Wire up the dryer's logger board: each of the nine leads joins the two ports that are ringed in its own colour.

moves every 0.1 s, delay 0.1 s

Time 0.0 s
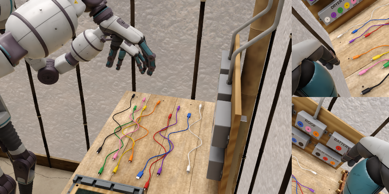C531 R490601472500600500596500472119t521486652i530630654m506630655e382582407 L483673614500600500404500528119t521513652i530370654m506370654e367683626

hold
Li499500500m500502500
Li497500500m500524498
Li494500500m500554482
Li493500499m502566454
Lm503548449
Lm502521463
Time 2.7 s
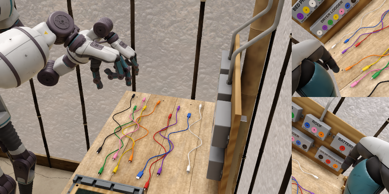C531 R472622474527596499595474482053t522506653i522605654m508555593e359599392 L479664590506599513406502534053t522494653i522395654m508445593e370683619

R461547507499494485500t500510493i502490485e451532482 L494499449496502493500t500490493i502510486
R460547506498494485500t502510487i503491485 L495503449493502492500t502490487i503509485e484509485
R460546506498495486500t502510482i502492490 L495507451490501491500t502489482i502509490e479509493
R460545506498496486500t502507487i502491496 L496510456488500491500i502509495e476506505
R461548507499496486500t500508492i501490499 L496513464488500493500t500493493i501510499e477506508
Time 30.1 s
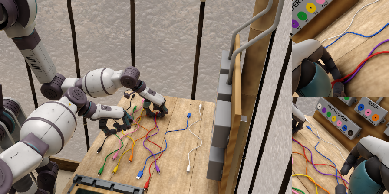C531 R477684489525597505595474517012t524536633i526581635m508555593e407629370 L517712559508599509402507518000t524453633i527426634m509445579e382689594

Lt500503499i500499500m500500507
Lt500510501i499494501m500500507
Lt500511501i499493501m500502510
Lt500509501i499494501m500501508
Lt500503500
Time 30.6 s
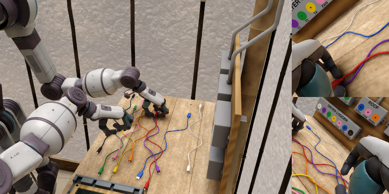C531 R477684489525597505595474517012t524536633i526581635m508555593e407629370 L517712559508599509402507518010t524464633i526420635m509447591e382689594

Li500499500
hold
Li500501500
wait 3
L500496500
L501492501
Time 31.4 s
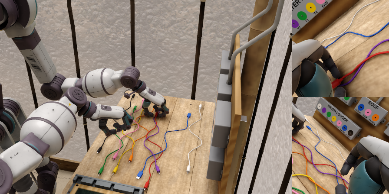C531 R477684489525597505595474517012t524536633i526581635m508555593e407629370 L517712559508599509402507518011t524464633i526420635m509446593e382689594

L502482507
L503476514
L503475516
L502483513
L501491508
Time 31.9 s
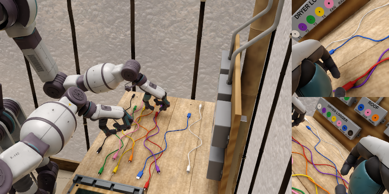C531 R477684489525597505595474517012t524536633i526581635m508555593e407629370 L518703564509599509402507518011t524464633i526420635m509446593e386688598

hold
hold
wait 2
L500500500
L500499500
hold
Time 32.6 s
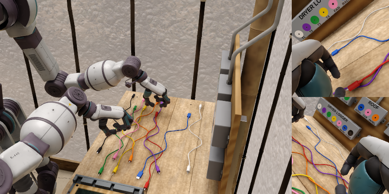C531 R477684489525597505595474517012t524536633i526581635m508555593e407629370 L518701565508599509402507518011t524464633i526420635m509446593e386687598

hold
hold
R509502496499502500500 L509499503501500499500
R519503492498504501500 L519498508501501498500
R535506487497507501500 L534496514501501496500
R547508483496510502500e518500511 L545496519501502494500
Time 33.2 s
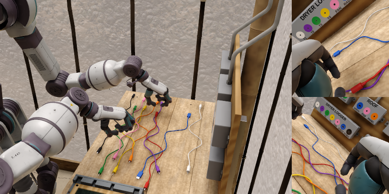C531 R482685487525597502596475514012t524536633i526581635m508555593e409630372 L523700567510599510402508519011t524464633i526420635m509446593e391686599

R554509480495511502500e522500514 L552495521501502493500
R555508478495512502500e523500515 L554494522502503493500
R554510478495512502500e523503517 L553495522502503493500
R554509478495512502500e524503519 L553494522502503492500
R555508478495512501500e524502521 L552494522501502492500
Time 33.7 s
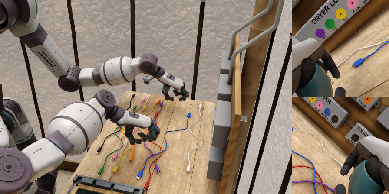C531 R508690476520598490598480497012t524536633i526581635m508555593e420630379 L550698577521597512404518523011t524464633i526420635m509446593e408678603

R555509479495511501500e525502522 L551496521501502492500
R554510479494511501500e525503524 L547502519501502493500
R551512480495511502500e524504525 L540509515501502494500
R546514482496510501500e521504525 L527511508
R539516484496508500500e518505523 L513511503501501498500
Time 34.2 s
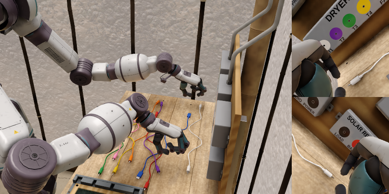C531 R534695464513597479596483479012t524536633i526581635m508555593e432631391 L573698586531594513407527527011t524464633i526420635m509446593e422670603

R524518491e511506516 L503509499
R510515496499502499500
R502508499
L499499500
hold
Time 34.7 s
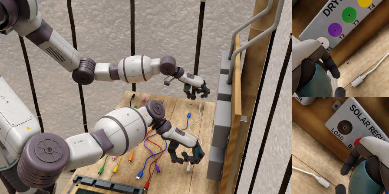C531 R543702461512596476595482474012t524536633i526581635m508555593e435633396 L575701586532594513408528527011t524464633i526420635m509446593e422670603

hold
hold
R502507502500500501500 L503505495500499502500
R505514505500500502500 L504511490501498506500
R507521508500500503500 L507518484502498509500
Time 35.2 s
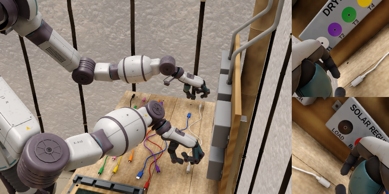C531 R543703461511596476595483474012t524536633i526581635m508555593e436634398 L575702585530594513407526527011t524464633i526420635m509446593e424670601

R508522508501501504500 L508520484502498510500
R506521506501501505500 L506519487502498510500
R504517503501500506500 L503516493502499509500
R501512501501500505500 L501512497502500506500
R500508500501500503500 L500509500501500504500
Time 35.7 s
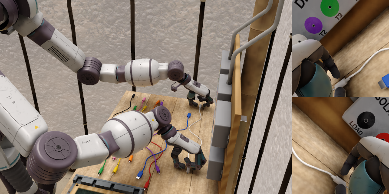C531 R546713464503597477596491473012t524536633i526581635m508555593e439637404 L578712579514597517404510525011t524464633i526420635m509446593e433665594

hold
R500504500
hold
Lt500501501
L500504500
Rt500503501i500496500 Lt500498501i500503500
R500503499t501505501i501495500 L500503500t500497501i500505501
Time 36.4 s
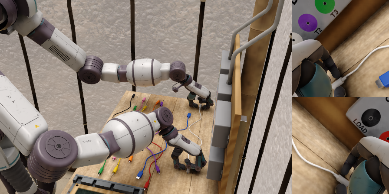C531 R546714464501598478596493473011t524537633i526581635m508555593e439638405 L577712579512598518403507525009t524463632i526420635m509446593e434664594

hold
R501502499i501495500 L501502501i501505500
Ri500496500e502497499 Lt501498500i501505500
Ri500496500 Lt500498500i500505500
Rt500502500i500496500 Lt500497500i500504500
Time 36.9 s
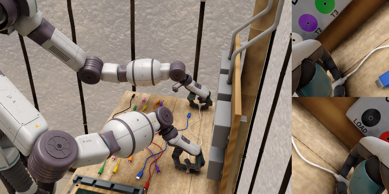C531 R546714464501598478596493473002t524541633i527574635m508555593e439637404 L577712579512598518403508525002t524459633i527427635m509446593e434665594

Rt500503500i500496500 Lt500497500i500504500
R500501499496500501500t500504500i500496500 L500501500504500499500t500496500i500504500
R500500500488501503500t500501499i500499499 L500500500512499497500t500499499i500501499
R500500501482502504500t501505497i501495497m500500497 L499500499518499495500t501495497i501505497m500500497
R500500502479502505500t502510495i502491495m500499496 L499500498521499494500t502490495i502509495m500501496
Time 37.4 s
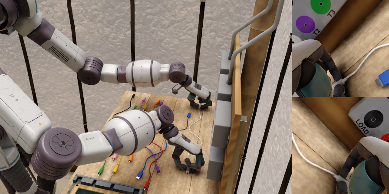C531 R546714464498594466596492473000t524543633i527571634m508555592e443637409 L577712580515594531403508525000t524457633i527429634m509446592e432666593

R500499502478502506500i502490495 L500499498521498494500t502489495i502510495
R500499502478501506500t502511495i502489495m500500496e521495535 L500500498521498494500t502488495i502511495m500500496e499500497
R500501502479501506500m500500496 L500501498521499495500m500500496e501497502
R501501501479502506500m500500496 L499502500521499495500t502490496i502510496m500500496
R500503502479502506500t501510496m500500496 L499503498521498495500t502489495i502511494m500500496
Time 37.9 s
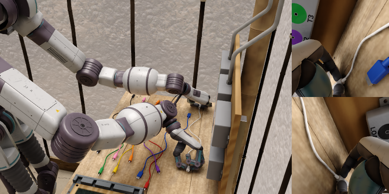C531 R546712463488576436596493473000t524544632i527571635m508554586e452635426 L578710580523575562404509525000t524457633i528430635m509447585e432667591

R500502502479502506500t501511495m500500496 L499503498521498495500t501490496i501510495m500500496
R500500501483501503500m500500496 L500500498516499495500t502489495m500500496
R500496500489500499500m500500496 L500496500508500495500t502488495i502511494m500499497
R498489499498499494500i502489494m500501497 L499490501499500495500m500499498
R496483500506499491500t503510496i502490495 L496483502491501495500m500498498
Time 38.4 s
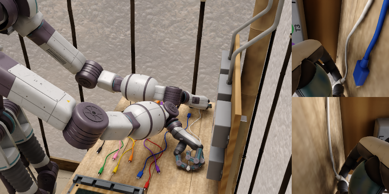C531 R546710463485559421596488474000t523544632i527571635m509554580e456635436 L578708580527560576404512525000t523457633i527430636m509446580e431668588

R494480499511499490500t502508497i501492496m500501499e494492467 L494480503486502497500t503492496i502508495
R493481500513498493500t502509496i501491495 L494481504485502500500t502494497i501507496
R495486500511498496500t502510495i502489494 L496486502488502502500t502492497i501508496
Rt502511495 Lt502491496i502509495
R500500500t502510496i502490495 L500501500498500501500t501494498i501506497m500500499
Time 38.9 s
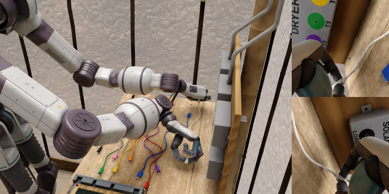C531 R544702463495573432595482473000t524544632i527571635m509555579e452632422 L575700581530573561405518525000t524457633i527430635m509444579e427669595

Rt502506498i501493497 Lt501495498i501505497
Rt501504499i500495498
hold
Lm500500501
R499502500t501505498i501495497 L498502500e500499504
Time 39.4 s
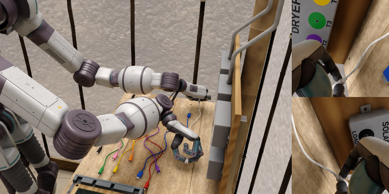C531 R544702464494573432595482473000t524543633i527571635m509555579e453632422 L576701581530573561405518524000t524457633i527430635m509444578e427670594

R499502500
L499501500
hold
hold
R500493503500499500500 L500493498500501501500
R501486507501498499500 L499486496500502502500
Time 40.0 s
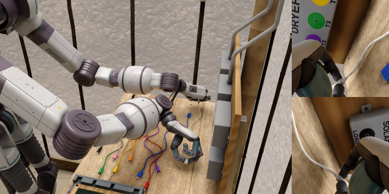C531 R543703464494573432595482473000t524543633i527571635m509555579e452632422 L575701581530573561405518524000t524457633i527430635m509444579e427669596

R504477518503493496500 L498481493502507506500
R506474528505488493500 L497484492503511511500
R506475534506485492500e501490490 L497487493503513513500i501506497
R507478535507484491500e501490490 L498490494503514514500t501493497i501507496
R507482534507483491500t501507497i501493496e499492490 L498496495503515515500t502492497i502508496
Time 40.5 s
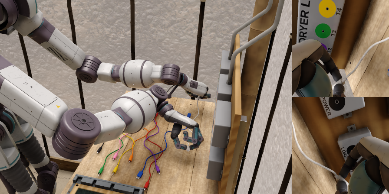C531 R547691475513577437596474488000t524543633i527571635m509555579e453628418 L574693577529575560408503539000t524457633i527430635m509444579e432664601

R507484533507483491500t501508497e498495490 L499497494503515515500t502491496i502509495
R508483532507483491500t502509496i502491495e498495490 L499496495503515514500t502490495i502510494
R507485532507483491500t502510495i502490494e498496491 L498496496503515514500t502489495i502512494
R507485533507482491500t502511495i502489494e498496491 L498497498503516513500
R508484533507482491500e498496491 L499496498503516512500t502488494i502512493
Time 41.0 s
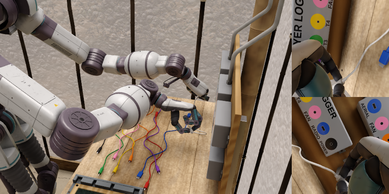C531 R552683493541579454591460512000t524544633i527571635m509555579e453625414 L573692574526577558424479561000t524456633i528430635m509444579e439656606

R508484532507482492500t502512495i503488494e498495491 L500496501502517512500
R508485532507482493500e498495492 L499496502502517511500
R508482533507481494500e499493493 L500493503502517510500
R508483533507480495500e500493494 L500495503502518510500
R508483533507480496500e501493494 L501496505501518509500
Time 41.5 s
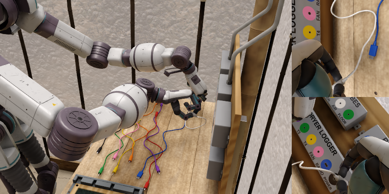C531 R556674511561576478578447533000t524544633i530570636m509555579e453622411 L573689574529579554450464579000t524457633i527430635m509444579e444648609

R508483532507480496500e502492496 L501495507501518508500
R508481532506480497500 L501494508500519507500
R509481532506480498500 L502493509500519507500
R509480532506480498500 L502494509500519507500
R508482531505480499500e507490505 L504495508501519507500
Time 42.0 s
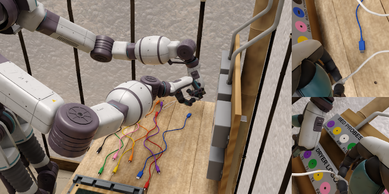C531 R561665528567574508561439551000t524544633i530570636m509555579e455618411 L573687578536582545484458589000t524457633i527430635m509444579e449641612

R509481531505480499500e510487507 L508494507501519507500
R510480531505479500500e511486511 L512493505501518507500
R511482531505479500500 L518496502500515506500
R514480530504480500500 L524497499500511504500
R517481530504480500500 L522497497
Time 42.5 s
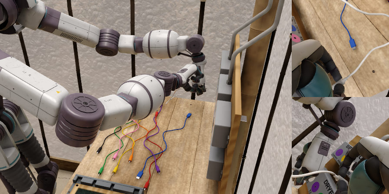C531 R565655545561571535540434564000t524544633i530570636m509555579e460612417 L580684580540585534515457589000t524457633i527430635m509444579e460628605

R520482528504481500500 L514500496
R524485520504485500500 L506500498
R526489511503490500500 Lt501491497i502509495m500500499
R522495503502495500500 Lt501495499i501506497
R515499498501498500500t504512495i500488493 L500500500
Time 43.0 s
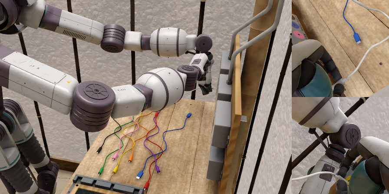C531 R576648556550569553523431568000t524544633i530570636m509555579e466611432 L585684579540586534518457588000t524457633i527430635m509444578e463624600

R507500497 Lt501495498
Rt503510496i499489494
Rt502506497i499493496
Rt502505498i500495497
hold
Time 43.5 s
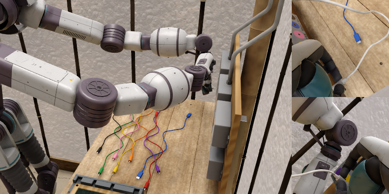C531 R578648555549568554522430568000t525544634i527570636m509555579e466611433 L585684578540585534518457588000t524457634i527430636m509444578e463624600

hold
R501500500
R502499500 L501499500
L502499500
hold
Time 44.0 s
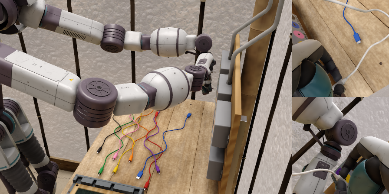C531 R579648555549568554522430568000t526543634i527570635m509555579e466611433 L585684578540585534518457588000t524457634i527430636m509444578e463624600

hold
hold
L500500500
hold
R501500500 L501500500501500501500
R503500499499498499500 L502501499501501502500
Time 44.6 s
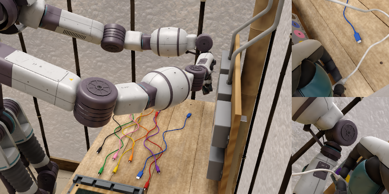C531 R579648556549568554522430568000t526543634i527570635m509555579e466611433 L585684579540585534518457588000t524457634i527430636m509444578e464623599

R505500499499497498500 L504501497501501504500
R507500499499496498500 L505502496502501505500
R507502499499497498500t500506497i501494497 L505501496502501505500t501494497m500500501
R506500498 L504500497t501492497i502508496
R504500499 L504499499t501493497i501507496
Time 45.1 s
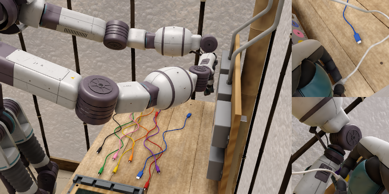C531 R582648555549568555517431570000t525543634i527570635m509555579e467611437 L587684577534587535523456587000t524457633i527430636m509444578e470615590

R503499500 L503500500t501494498i501506497
R502499500 L503498500
R501499498
L500499499i501506496
R500500497 L500499500
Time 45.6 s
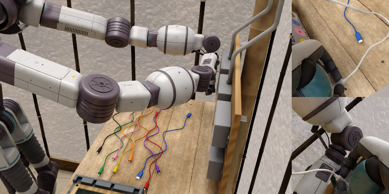C531 R583648555549568555517431570000t525543633i527570635m509555579e467611437 L589684577534587535523456587000t524457634i527430636m509444579e471613588

R501500498 L501499500
R502500499 L502500500
Rt501507497i501493496 L502501499
R502500500t501506498i501494497
hold
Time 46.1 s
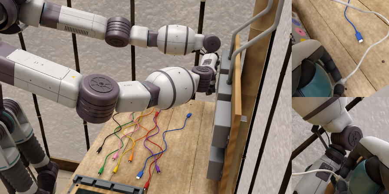C531 R583648554549568555517431570000t525543633i527571636m509555579e467611437 L589684577534587535523456587000t524457634i527430635m509444579e471611587

Rt501508497i501492496 L500500500
Rt501509496i502491495
Rt501510495i502490494
Rt501511495i502489494
Rt502515493i503486492 Lt501493497i501507496
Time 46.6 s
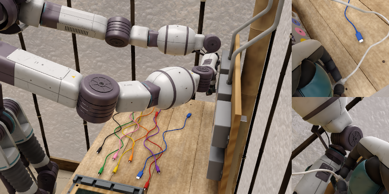C531 R583648554549568555517431570000t525543633i527570635m509555579e467611438 L589684577534587535523456587000t524457634i527430635m509444579e471612587

Rt503523487i505479486m500500501 L500500500499503499500t501490495i502511494
R501500500500500499500t503524486i504478485 L500500500499505498500t502489495
R502499500t503525486i504477484 L501500500499504498500t502488495i503512493
R503499498m500500499 L503500498
R504499497 L504499497
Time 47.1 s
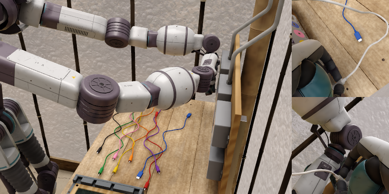C531 R583648555549567555516431570000t525544634i527570635m508555579e467611438 L589684577538587533526456586000t524456633i528430635m509444579e471613588

R505500496 L504500496t501488494i501513492
R506500495 L503502497t502485493i501515491
R505500496 L504501497t501482491i501517489
Lt502480489i503519487
R503500496 Lt503477487i505521486
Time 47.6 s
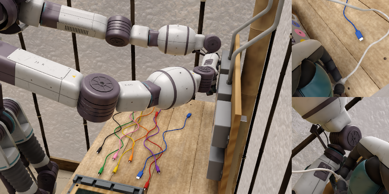C531 R584648554549567555516431570000t525544634i527570635m509555578e468611439 L591684576539586532525456586000t525456634i528430636m509444579e471611587

R503500496 Lt503475485i504523484
hold
hold
hold
R501500498t501516492i503485491 L500500499t502484492i502515491
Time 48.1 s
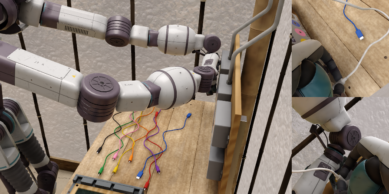C531 R585647554549567555516431570000t526544634i527570636m509555578e468611439 L591684576539586532526456586000t525456634i528430636m509444579e472611586

R500500500t500503499i500497499 L499500500t500497499i500503499
Rt500499500i500501500 Lt500501500i499499500
R499500500 L499501500500500501500i496498500
R497502501t500499500i500501500 L498502501500501498500t500501500i499499500
R493504503i500501500 L493503503499503495500t500501500i499499500
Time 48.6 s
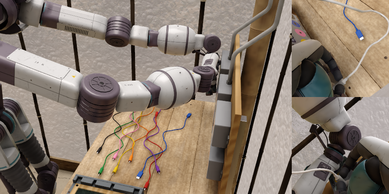C531 R584647554550567555516431570001t525542634i527572636m509555578e467611438 L591684576539586532526456586001t525458634i529429636m509444579e471613588

R489504504t500496499i499504499 L488504505498504493500t500504500i499496500
R487503505t499495499i499506499m500499506 L486503507497504492500t500505499i499493499m500501506
R490501503t499497499m500498509 L490501504498503494500i498494499m500502509
Rt499500500i500502500m500499511 Lt500501499i499498499m500502509
Ri500499500m500500508 L500498499499501499500t499498500i499500500m500500507
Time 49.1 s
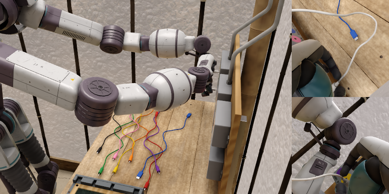C531 R579649556550567555516431570007t525538633i526578635m509554585e466613435 L586685578550582528526456586008t525463633i527422635m509446586e461627603

Rm500501505 Lt500498500i500501500m500499505
Lt500498500
R500499502 Lm500500502
Rm500500501
R500498502 L500499501
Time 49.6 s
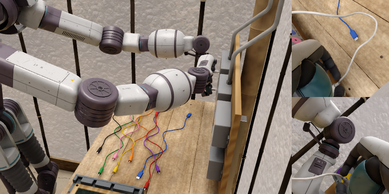C531 R580649556549567555516431570006t524539634i526577635m509554592e466613436 L586685578550582527526456586006t524461633i526423635m509446592e461627603

R500498501
L500499500
hold
hold
R500500501
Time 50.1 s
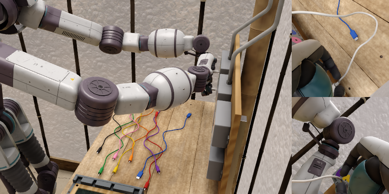C531 R580648556549567555516431570006t524539634i526577635m509554593e466612436 L586684578550582527526456586005t524460633i526423635m509446593e461627603

Rt500501500i500499500 Li500501500
Rt500505500i501495500 Lt500496500i501504500
Li501505500
Rt500504500i501495500 Lt500496500
Rt500503500i500495500 Lt500497500i500505500
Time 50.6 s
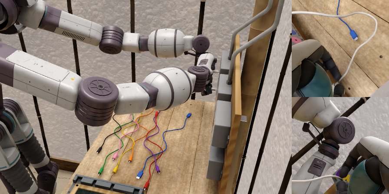C531 R580648556549567555516431570000t524544634i527572635m509554593e466612436 L586684578550582527526456586000t524457633i527428635m509446593e461627603

Rt500503499i500495500 Lt500497500i500504500
Rt500504499i501495500 Lt500497500i500505500
Rt500502499i500497499 Lt500496500i500499500
Rt501509495i502491495m500500497 Lt500499499i500502499
Rt502516491i503486491m500499496 Lt501492496i502508496m500500498
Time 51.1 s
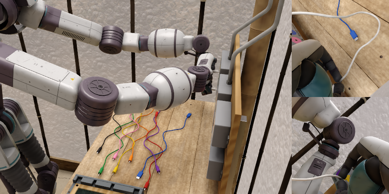C531 R580648556550567555516431570000t524546633i527568635m509554592e466612436 L586684578550582527526456586000t524453633i527430635m509446593e461627603

Rt502518490i503484490 Lt502487492i503515492m500501496
Rt502517491m500500496 Lt502484491i503516491
Rm500500496 Lm500500496
Rm500500496 Li502515491m500500496
Rm500500496 Lm500500496
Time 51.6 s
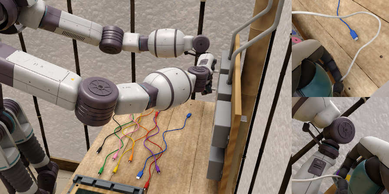C531 R580648556549567555516431570000t525547632i529566635m509554585e466612436 L586684578550582527526456586000t525452632i529433634m509446587e461627603

Rt501513493i501488493m500500496 Lt502486492i502514492m500500496
R500500500t500509496i500492496m500500496 Lt501489495i501510495m500500496
R503501498t500507497i499494497m500500496 L504501499t500493497i500506497m500500496
R507502495m500501497 L508502497t501493497m500500496
R511503493t501508496i501492496m500502498 L511502496t501492496i501508496m500499497
